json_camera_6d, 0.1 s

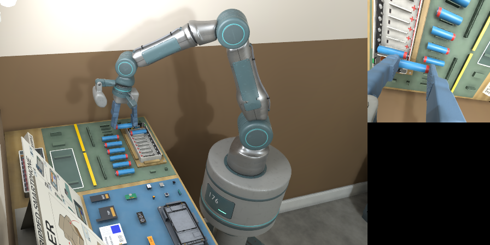R -256 6 1552, -25 83 50, -89 1 -45, 63. Base. Camera 958, 13 -82 -55
{"arm": {"position": [-0.256, 0.006, 1.552], "rotation": [0.378, 0.556, -0.740, -0.892, 0.005, -0.452], "gripper": 0.063}, "base": [0.000, 0.000, 0.000]}

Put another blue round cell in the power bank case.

{"arm": {"position": [-0.219, 0.014, 1.552], "rotation": [0.379, 0.553, -0.742, -0.894, 0.011, -0.448], "gripper": 0.059}, "base": [0.000, 0.000, 0.000]}
